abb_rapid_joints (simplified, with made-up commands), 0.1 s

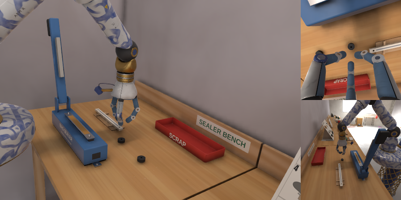R joints 30 39 30 106 -27 43 -30, 510 -55 92, -1 0 -100, 71 70 0, 24, tips 0 -22 144, 16 9 144, -17 10 144. Torso joints 575. Base. Camera 57 -813 490, 57 75 -33, 81 -57 9
MoveAbsJ [30.3,38.5,30.3,105.9,-27.1,43.2,-30.1], v10, fine, tool0;
g_MoveTo 23.8;
Set_thumb [0.0,-21.7,144.2];
Set_index [16.2,9.4,143.5];
Set_middle [-16.7,9.8,143.6];
Set_torso [574.5];
Set_base [0.0,0.0,0.0];

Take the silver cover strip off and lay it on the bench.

MoveAbsJ [30.3,38.6,30.2,105.9,-27.1,43.2,-30.1], v10, fine, tool0;
g_MoveTo 51.7;
Set_thumb [0.0,-36.7,149.2];
Set_index [33.2,19.4,149.5];
Set_middle [-33.6,18.8,149.6];
Set_base [-0.2,0.2,0.0];
